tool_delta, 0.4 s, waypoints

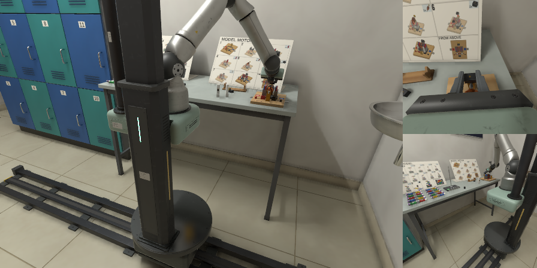R 409 281 1265, 33 54 77, 92 0 -39, 27. Base. Camera 1141, 1 44 90, 100 -2 0

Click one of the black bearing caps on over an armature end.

R495501503501500499474 B500500500
